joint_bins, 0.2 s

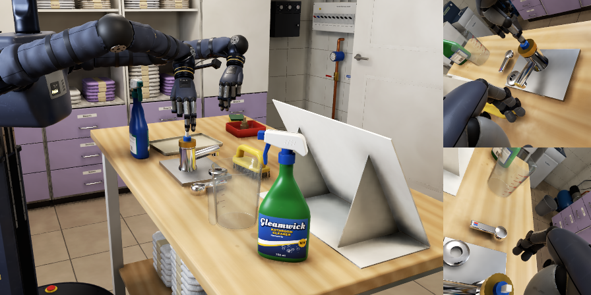R joints 110 1 -114 77 97 -105 148, 546 -46 1041, 0 0 -100, 16 -99 0, 69, tips 15 5 124, 24 89 125, 6 89 125, -10 40 66, -22 39 59. L joints 89 25 -78 43 118 -91 -80, 643 171 1053, 0 0 -100, 18 98 0, 38, tips 15 -21 124, 24 -73 126, 6 -73 125, -10 -40 66, -22 -39 60. Torso joints 712. Base. Camera 743 -1386 1382, -7 95 -30, 100 8 0

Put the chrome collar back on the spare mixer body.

124 130 124 114 113 137 99 185 128 128 128 128 128 128 128 128 128 128 128 128 128 128 128 128 128 128 129 128 128 128 100 128 128 128 128 128 128 128 128 128 128 128 128 128 128 128 128 128 128 128
